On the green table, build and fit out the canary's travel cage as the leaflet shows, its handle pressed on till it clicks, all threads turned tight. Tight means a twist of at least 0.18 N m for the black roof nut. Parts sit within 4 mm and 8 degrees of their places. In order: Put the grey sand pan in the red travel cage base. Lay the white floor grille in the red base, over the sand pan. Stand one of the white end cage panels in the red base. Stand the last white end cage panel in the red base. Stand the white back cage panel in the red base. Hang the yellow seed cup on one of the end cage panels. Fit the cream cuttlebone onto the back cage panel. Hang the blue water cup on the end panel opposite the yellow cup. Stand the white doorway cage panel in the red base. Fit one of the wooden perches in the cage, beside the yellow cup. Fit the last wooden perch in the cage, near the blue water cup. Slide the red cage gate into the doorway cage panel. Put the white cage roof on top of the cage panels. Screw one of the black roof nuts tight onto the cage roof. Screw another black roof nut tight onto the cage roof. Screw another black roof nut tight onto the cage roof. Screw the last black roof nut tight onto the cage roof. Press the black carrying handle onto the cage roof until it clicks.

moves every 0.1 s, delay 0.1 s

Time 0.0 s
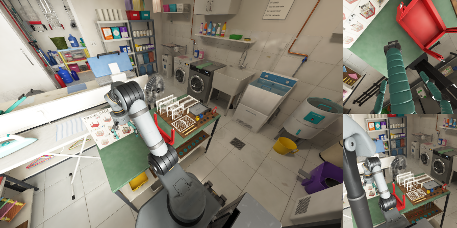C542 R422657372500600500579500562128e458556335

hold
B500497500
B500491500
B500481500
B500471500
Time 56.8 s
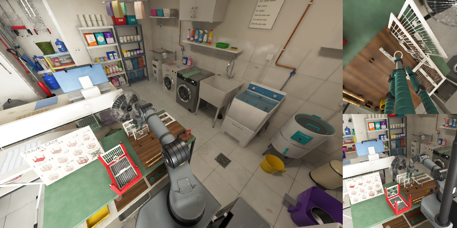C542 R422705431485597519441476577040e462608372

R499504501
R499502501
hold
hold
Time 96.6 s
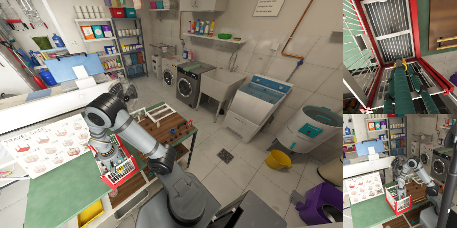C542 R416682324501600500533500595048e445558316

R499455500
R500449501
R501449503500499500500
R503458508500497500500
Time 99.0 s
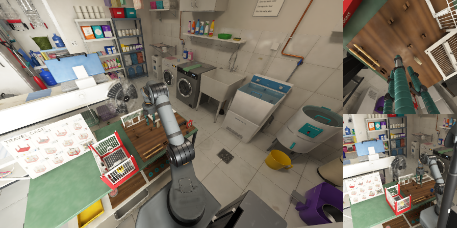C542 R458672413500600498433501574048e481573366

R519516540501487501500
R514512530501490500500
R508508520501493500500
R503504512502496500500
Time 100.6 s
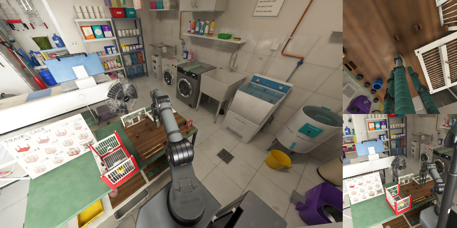C542 R468691433500600499418500557048e484598380

R500514500
R500510500
R500505501
hold
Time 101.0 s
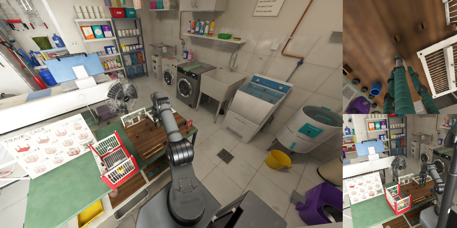C542 R468696433500600500418500557048e484602380

hold
R500500500
hold
R500500500500500500460
R500500500500500500460
R500500500500500500460
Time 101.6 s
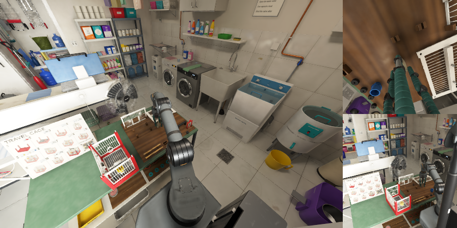C542 R468697433500600500418500557047e484602381

R500500500500500500460
R500500500500500500462
hold
hold
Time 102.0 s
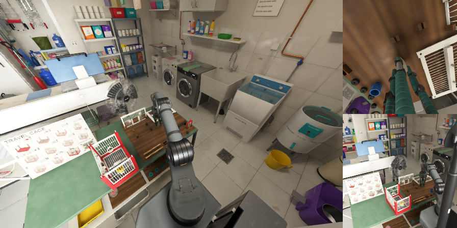C542 R468697433500600500418500557035e484602381

hold
hold
hold
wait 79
R500492500
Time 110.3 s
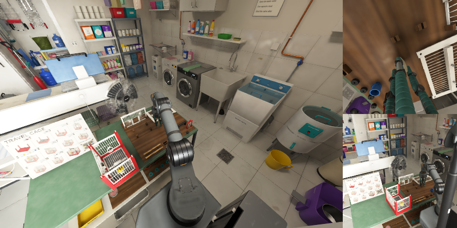C542 R468697433500600500418500557035e484602381

R499483499
R497472495500502500500
R493465489500505500500
R484465479500510499500
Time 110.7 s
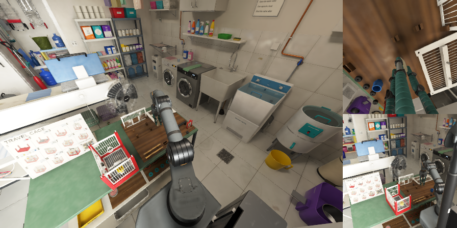C542 R467690432500600500418499558035e484596379

R476470469499515499500
R470473464499517500500
R470475463499518500500
R470476462499519500500
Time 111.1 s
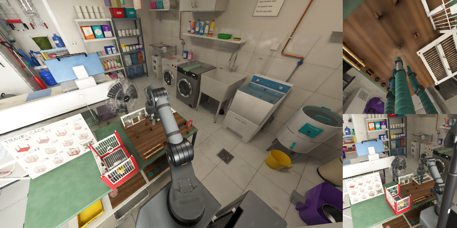C542 R458676421500600501431499573035e480580370

R470476462498519500500
R470476462498518499500e487480475
R470476462499518499500e488482475
R471476463499519500500e488482474
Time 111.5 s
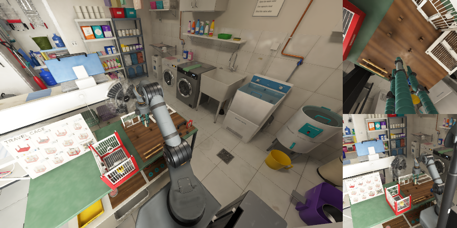C542 R445665405500600500454500589035e474568359

R470476463499519500500e487484474
R470476463499518500500
R470476463499518500500
R470476463499518500500
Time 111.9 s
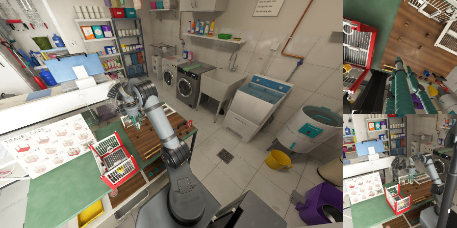C542 R432655389500600500481500598035e469561347

R470476462500519500500
R470477462500519500500
R470479462499519499500
R469485462499519499500
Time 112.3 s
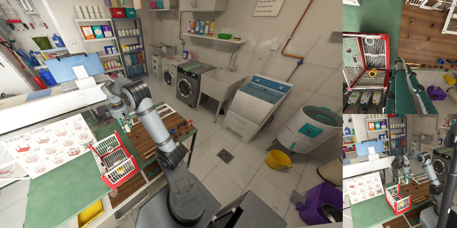C542 R419644373499600501509499600035e463556336

R467492460500520500500
R466496459500520500500
R467498459500520500500
R467500459500521501500
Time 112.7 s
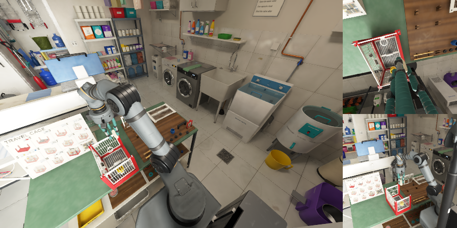C542 R405640355501600500538500592035e455555326

R467500459500521501500
R469501461500519501500
R472502465500517501500
R479503475499513500500
